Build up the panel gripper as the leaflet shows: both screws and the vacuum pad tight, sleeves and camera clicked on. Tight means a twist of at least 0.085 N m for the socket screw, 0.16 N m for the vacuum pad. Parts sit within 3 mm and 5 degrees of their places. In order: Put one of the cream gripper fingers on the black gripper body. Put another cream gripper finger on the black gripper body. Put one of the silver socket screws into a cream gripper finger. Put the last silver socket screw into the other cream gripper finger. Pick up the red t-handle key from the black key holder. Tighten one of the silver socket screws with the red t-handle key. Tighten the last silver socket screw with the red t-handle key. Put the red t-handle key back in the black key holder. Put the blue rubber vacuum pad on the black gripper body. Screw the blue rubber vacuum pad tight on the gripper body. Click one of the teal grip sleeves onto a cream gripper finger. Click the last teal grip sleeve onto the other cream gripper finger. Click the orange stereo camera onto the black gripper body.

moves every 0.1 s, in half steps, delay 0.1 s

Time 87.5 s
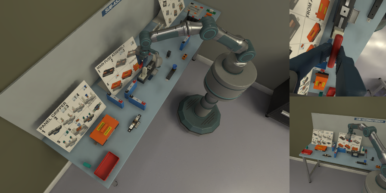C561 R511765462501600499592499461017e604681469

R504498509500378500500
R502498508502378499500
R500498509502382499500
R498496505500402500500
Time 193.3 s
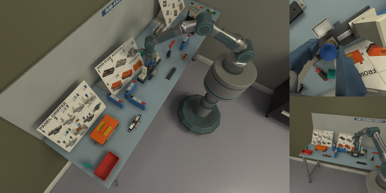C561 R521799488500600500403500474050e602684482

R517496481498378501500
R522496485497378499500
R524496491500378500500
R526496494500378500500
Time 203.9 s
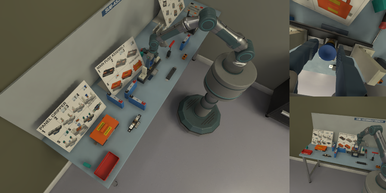C561 R529800494500600500548500588050e605678485

R502498499500494500460
R504496498500500500460
R504496500501502502490
R504496500501502502490
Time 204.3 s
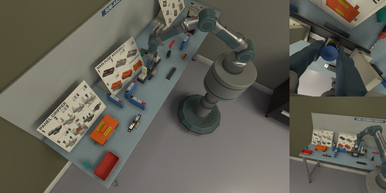C561 R528800494501600500538500593035e605679485

R506496499500514500490
R508496498500536500500
R513496494500566500500
R515496490500596500500
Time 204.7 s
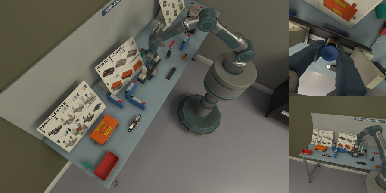C561 R529800493500600500549499587035e605679484

R514496487500616500500
R512498483498622501500
R508498483498622501500
R503498483498622501500
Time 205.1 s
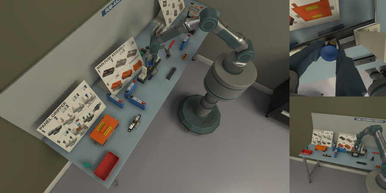C561 R531800491500600501595499530035e606677483

R499496483498622501500
R494496483498624501500
R491498486497624504500
R488496488497622504500
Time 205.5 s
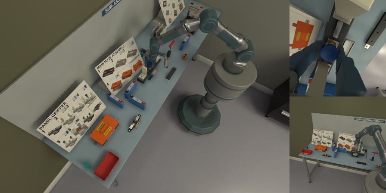C561 R531800487502600501584499446035e606677481

R488496494499604503500
R492496497499574503500
R494496501500552504500
R496496502500542504500
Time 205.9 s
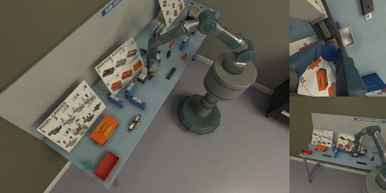C561 R528800485502600500527499404035e605679480

R497496504501540502500
R497496504501540502500
R494496505501560502500
R490496507501590502500
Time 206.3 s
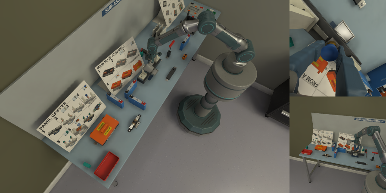C561 R526800484501600499498499400035e604680480

R489496510501596502500
R494496510501572502500
R498496510503550501500
R500496509503542501500
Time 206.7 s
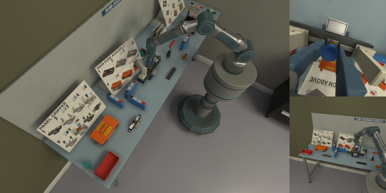C561 R524800485500600499443499418035e603682481

R500496509503542501500
R500496509503540501500
R501496511503556501500
R499498516502588499500
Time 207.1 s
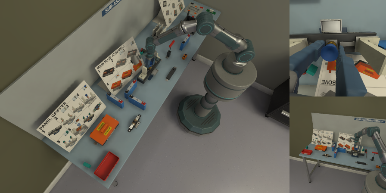C561 R523800486500600499421500438035e603682481

R501498521502614499500
R504498522502622499500
R508498523502622499500
R512496521502622499500
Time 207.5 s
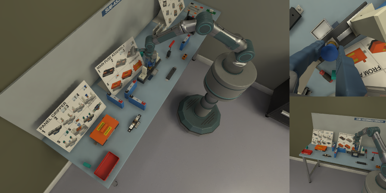C561 R522800489500600499400500506035e602683483

R516496519502622499500
R519498517500622500500
R519498513499608498500
R519498507499586498500
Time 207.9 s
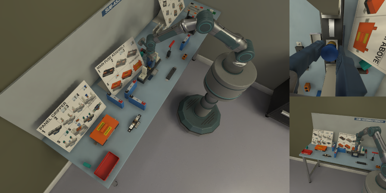C561 R523800493499600500441500581035e603682484

R513498505499554498500
R510498502499526498500
hold
hold
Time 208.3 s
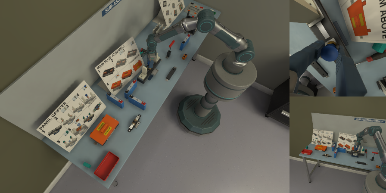C561 R525800494499600500480500598035e604681485

hold
R504496500499498498515
hold
hold
R504498500
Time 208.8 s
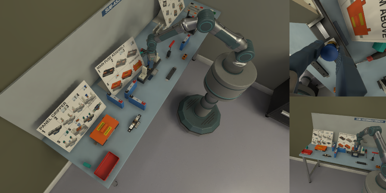C561 R525800494500600500481500598045e604681485

R501498502500488500500
R495498504500466500500
R490496502500436500500
R487496495500408500500
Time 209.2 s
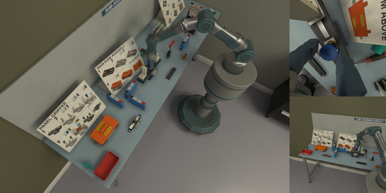C561 R525800494500600500471500596050e603682485

R487496486501390502500
R489498481501384502500
R492496479500384500500
R496496478498384501500
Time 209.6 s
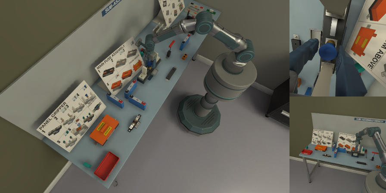C561 R522800492500600500415500552050e602684484

R500496478498384501500
R507496477498384501500
R512496479500384500500
R515496480498384501500
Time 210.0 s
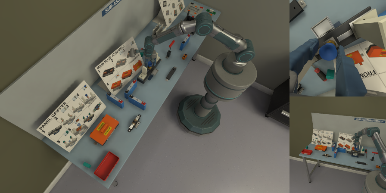C561 R521800488500600500404500472050e602684481

R518498482498384501500
R521498488500384500500
R525498492500384500500
R527496496500386500500
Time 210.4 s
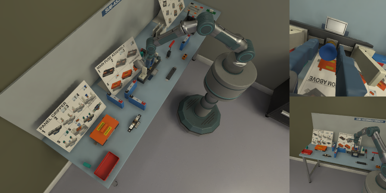C561 R524800484500600500456500410050e603682480

R527496501500386500500
R525496506499384498500
R518496509499396498500
R511496515499418498500
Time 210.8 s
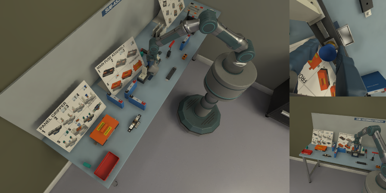C561 R529800484500600500537500407050e605678480

R506498513500448500483
hold
R502498504500496500500
hold
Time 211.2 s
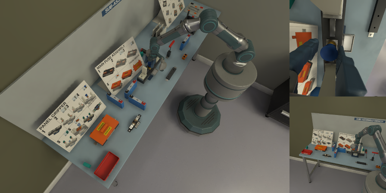C561 R530800486500600500571500430049e606677481

hold
hold
R501498502500510500500
R497498499500530500500
R495498498500554500500
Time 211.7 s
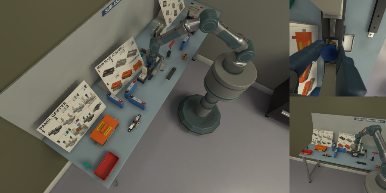C561 R530800486500600500570500428036e606677481

R492498497500578500500
R488498497500592500500
R487498500500598500500
R486498502499598503500
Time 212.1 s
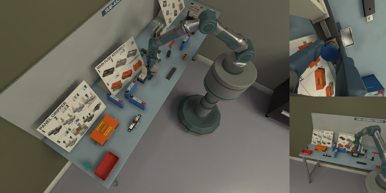C561 R528800485501600500528500404036e605679480

R487498506499598503500
R490498507501588502500
R493498508501570502500
R495498509501554502500
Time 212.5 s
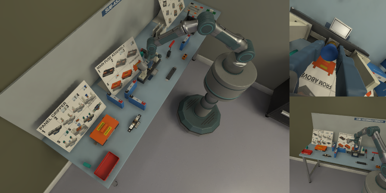C561 R525800485501600500463500407036e603681480

R498498510501546502500
R500498509501542502500
R500498509500540500500
R500498509500540500500
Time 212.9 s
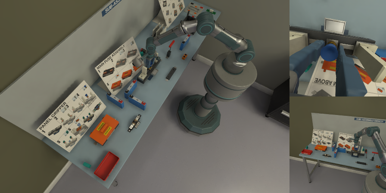C561 R523800485500600500434500425036e603682480

R500498509500540500500
R502498510501540502500
R502498510501540502500
R502498510500540500500
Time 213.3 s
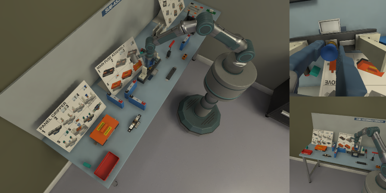C561 R522800486500600500416500445036e602683481

R502498510500540500500
R504498509500540500500
R504498509500540500500
R505498511500540500500
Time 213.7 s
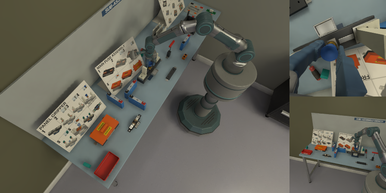C561 R522800488500600500405500470036e602683482

R505498511500542500500
R505498511500542500500
R507498510500542500500
R507498510500540500500
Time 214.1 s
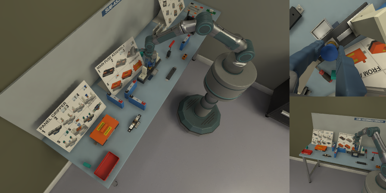C561 R522800489500600500400500497036e602684482

R507498510500542500500
R504496498500494500500
hold
hold
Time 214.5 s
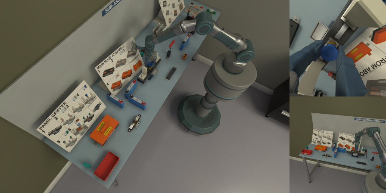C561 R522800490500600499401500515036e602684483

hold
hold
R503496501500510500500
R504496503500518500500
R504496503500518500500
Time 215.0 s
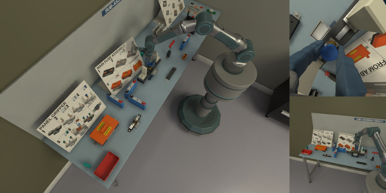C561 R522800490500600500401500512036e602684482

hold
hold
R504496498500502500516
hold
hold
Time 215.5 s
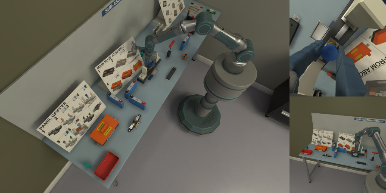C561 R522800490500600500401500517036e602684483

hold
hold
hold
hold
R501498502
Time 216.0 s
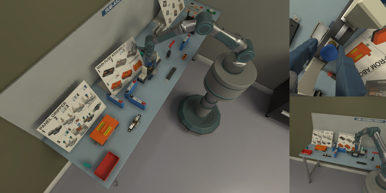C561 R521800490500600499402500518052e602684483

R496498502
hold
hold
hold
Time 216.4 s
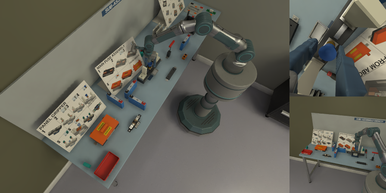C561 R521800490500600499402500518052e601685483

R503484501
R503470501
R503458501
R501452502499500503500
R486448518494506507500
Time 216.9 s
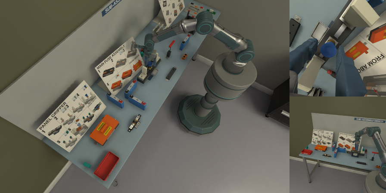C561 R521795490500600500402500518052e603682483

R471444541487514515500
R464452573475528523500
R467462593466538527490
R474476609463546529500
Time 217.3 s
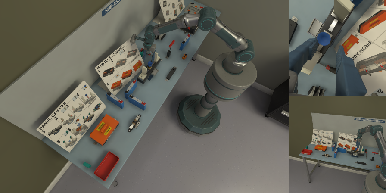C561 R515786498490599492404493528052e606678489

R482490612462548527500
R490506613465548525500
R496518613469548523500
R502532607473550522500
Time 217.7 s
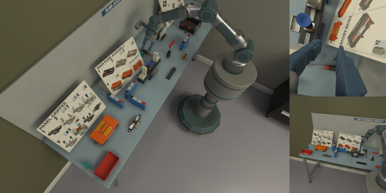C561 R511783521466591474421487560042e610678506

R507546603474550519500
R514568586476548514500
R518580567478546510500
R519580535485536505500
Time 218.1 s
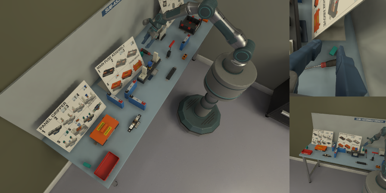C561 R512793542446580474448493585042e613684520

R516570510490526502500
R511548495494514501500
R509530491
R506510495
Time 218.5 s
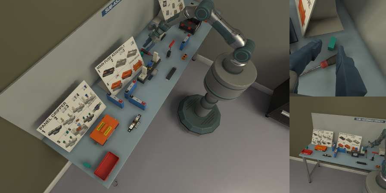C561 R515808546439576478466500594042e611691524

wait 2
R504498498
hold
R498506496500502500500
R491518491500506500500
